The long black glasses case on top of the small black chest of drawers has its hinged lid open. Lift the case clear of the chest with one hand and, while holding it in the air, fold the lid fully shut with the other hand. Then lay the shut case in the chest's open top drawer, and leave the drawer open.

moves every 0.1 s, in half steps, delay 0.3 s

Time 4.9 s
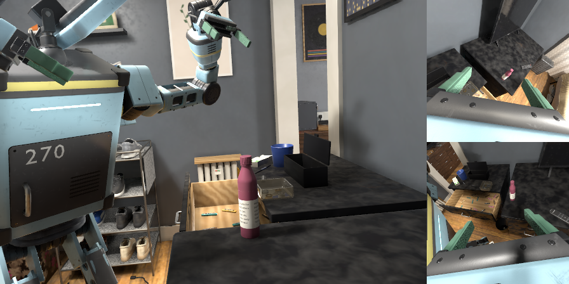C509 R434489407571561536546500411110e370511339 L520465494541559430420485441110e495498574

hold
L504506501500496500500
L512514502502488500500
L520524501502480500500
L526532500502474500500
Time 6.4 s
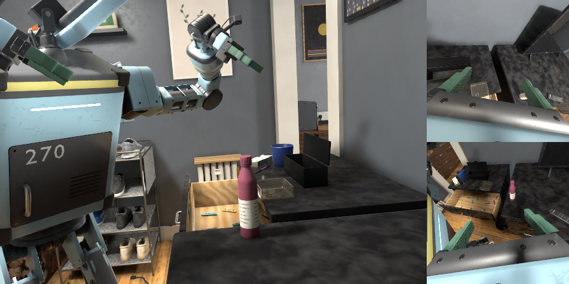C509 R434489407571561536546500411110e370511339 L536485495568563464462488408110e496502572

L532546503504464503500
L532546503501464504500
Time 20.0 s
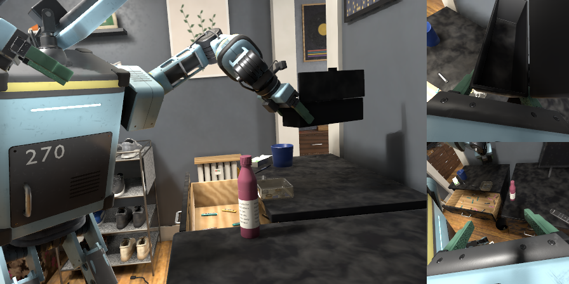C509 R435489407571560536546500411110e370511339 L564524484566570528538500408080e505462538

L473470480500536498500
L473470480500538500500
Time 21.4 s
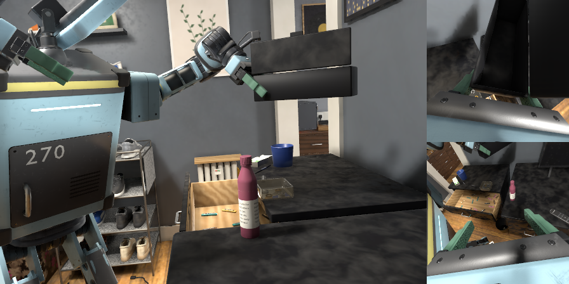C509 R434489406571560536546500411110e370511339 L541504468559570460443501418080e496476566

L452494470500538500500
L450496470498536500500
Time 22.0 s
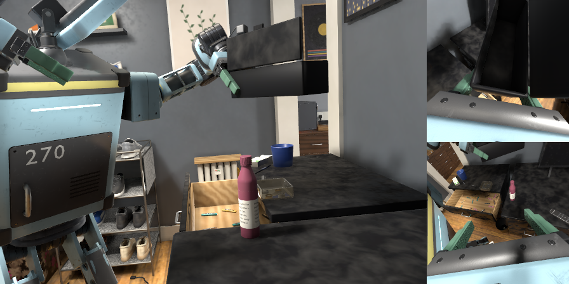C509 R434489407571561536546500411110e370511339 L526502459537570439415501448080e496479567

R523514483482494511460 L428550442498530500500
R527518480478494515460 L430558441500524502500
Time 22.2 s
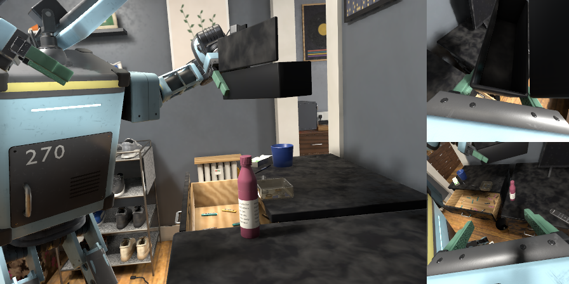C509 R435489407571561536546500411110e370511339 L522502456531570436410501457080e497478566

R532524475475494518460 L432564439500520502500e523460441
R537530471473492520460 L438568442498516502500
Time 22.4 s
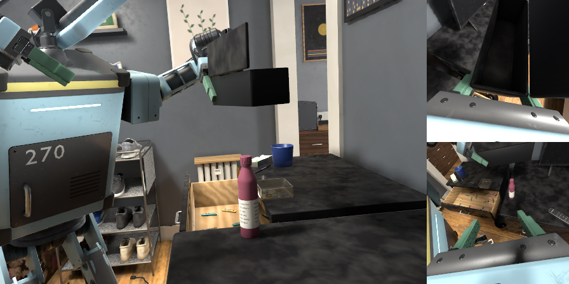C509 R436490405568564535547498412076e372510339 L513506449520570431404501473080e498475564

R539536472471492520468e529474508 L442576443498510502500
R539540472469492518500e519466507 L448578445500506502500
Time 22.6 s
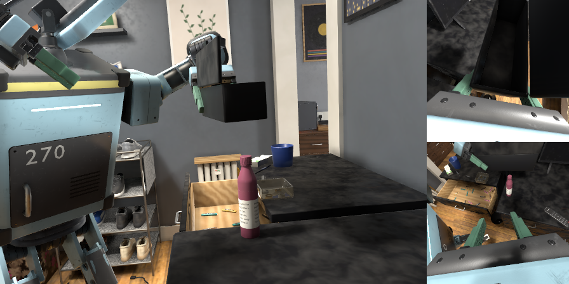C509 R438492404565569532549495413054e375508340 L507511444515570430402501480080e499470558

R537544469467492517500e515464506 L448580445
R537548469469492516500e511466506 L453580448498498500500
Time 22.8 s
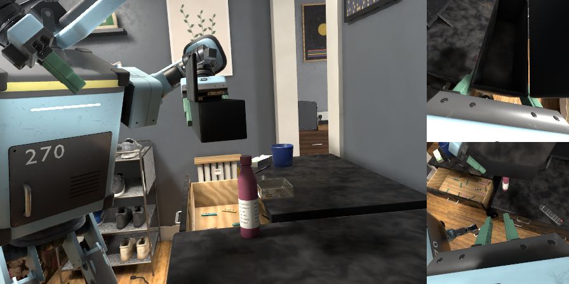C509 R442494401559576527552490415025e378505341 L500518438510570430401501487080e502466550

R539554470470492514500e513476506 L457584449498494502500
R537556471470492514500e517478509 L459580447498494502500
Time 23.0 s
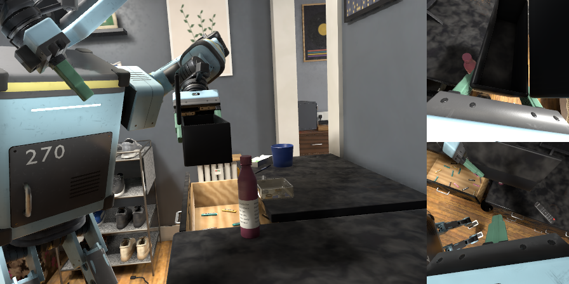C509 R447500397551584518556483419000e381502342 L493528430507571430400501490080e505463539

R532556477474494512500e515482508 L463572450498496502500e531584416
R527556482481494507500e513496506 L468562459496496499500e527586431
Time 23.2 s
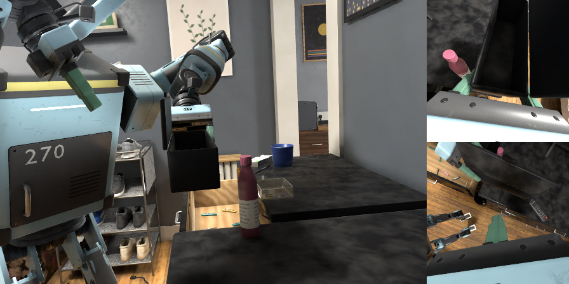C509 R451505394545589509560477423000e382498342 L488537424508571430401501490080e510466528

R522556491487496504500 L477550468496496499500
R516552498 L484534475498496500500
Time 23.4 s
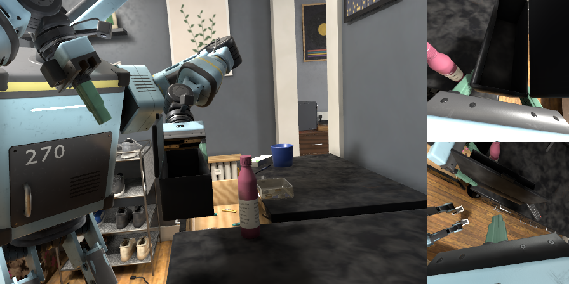C509 R456511391540592500564472428000e384496343 L484546419509571430401501488080e514473517

R516552502498500500500 L490520486
R520548503
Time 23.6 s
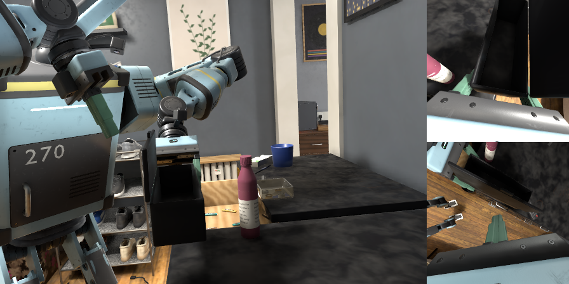C509 R459517389537593494566469432000e386495344 L480553414510571430401501487080e517482509

R533530507
R543510507
